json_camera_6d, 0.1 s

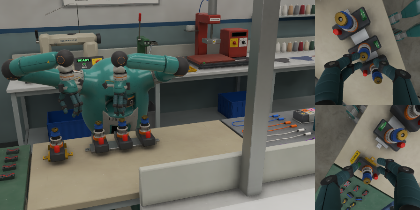R -378 29 1487, 1 94 33, 84 17 -52, 44, tips 0 -31 145, 12 30 146, -12 30 147. L -159 27 1533, 1 95 32, 24 -31 92, 27, tips 0 22 144, 12 -25 147, -12 -19 145. Base. Camera 688, -1 -95 -33
{"right": {"position": [-0.378, 0.029, 1.487], "rotation": [0.543, -0.283, 0.790, 0.840, 0.169, -0.516], "gripper": 0.044, "thumb": [0.000, -0.031, 0.145], "index": [0.012, 0.030, 0.146], "middle": [-0.012, 0.030, 0.147]}, "left": {"position": [-0.159, 0.027, 1.533], "rotation": [-0.971, -0.064, 0.230, 0.238, -0.313, 0.919], "gripper": 0.027, "thumb": [0.000, 0.022, 0.144], "index": [0.012, -0.025, 0.147], "middle": [-0.012, -0.019, 0.145]}, "base": [0.000, 0.000, 0.000]}

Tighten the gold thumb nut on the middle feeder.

{"right": {"position": [-0.378, 0.029, 1.487], "rotation": [0.543, -0.283, 0.790, 0.839, 0.169, -0.516], "gripper": 0.044, "thumb": [0.000, -0.031, 0.145], "index": [0.012, 0.030, 0.146], "middle": [-0.012, 0.030, 0.147]}, "left": {"position": [-0.157, 0.008, 1.546], "rotation": [-0.995, -0.019, 0.101, 0.101, -0.320, 0.942], "gripper": 0.043, "thumb": [0.000, 0.030, 0.145], "index": [0.012, -0.030, 0.147], "middle": [-0.012, -0.030, 0.146]}, "base": [0.000, 0.000, 0.000]}
